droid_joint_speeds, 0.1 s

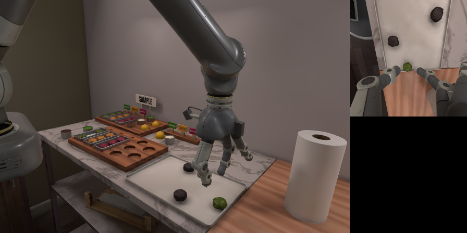R joints 49 31 17 107 -23 49 -45, 500 -301 95, 4 1 -100, 100 9 4, 41, tips 0 -33 176, 30 125 157, 0 31 178, -30 122 160. Torso joints 692. Base. Camera 85 -621 392, 63 73 -28, 76 -65 3

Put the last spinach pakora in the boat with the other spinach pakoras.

[0.00, 0.19, -0.06, -0.10, -0.03, -0.09, -0.01, 0.73, 0.000, 0.000, 0.000, 0.000, 0.000, 0.000, 0.000, 0.000, 0.000, 0.000, 0.000, 0.000, 0.000, 0.000, 0.000, 0.00]
